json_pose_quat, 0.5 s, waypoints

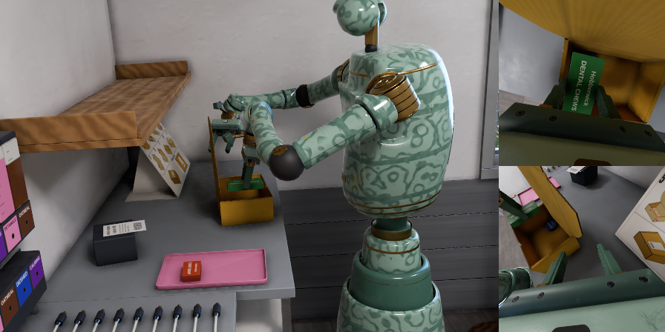R 549 -266 158, 30 73 -62, 92 -39 -1, 57. L 457 12 123, 25 3 -97, 9 -100 0, 54. Base. Camera 422 1559 648, 1 -96 -29, -100 1 -6
{"right": {"position": [0.549, -0.266, 0.158], "rotation": [0.246, -0.750, -0.496, -0.362], "gripper": 0.057}, "left": {"position": [0.457, 0.012, 0.123], "rotation": [0.007, -0.991, -0.045, -0.125], "gripper": 0.054}, "base": [0.000, 0.000, 0.000]}

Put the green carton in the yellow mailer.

{"left": {"position": [0.481, -0.109, 0.090], "rotation": [0.005, -0.991, -0.059, -0.123], "gripper": 0.051}}
